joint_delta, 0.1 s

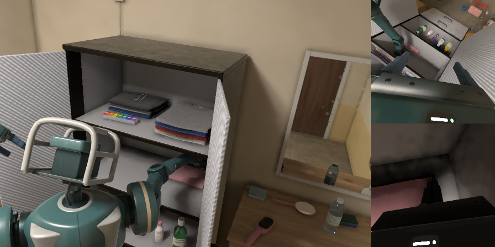R joints 75 22 78 48 114 60 -25, 501 -734 865, 22 -50 -84, -71 -67 21, 3. L joints 130 63 -86 103 -41 88 -160, 363 187 1213, 11 -62 -78, 61 66 -44, 110. Torso joints 325. Camera -732 6 1799, 83 -38 -41, -38 -92 8

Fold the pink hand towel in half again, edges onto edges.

R493495503503505488502501
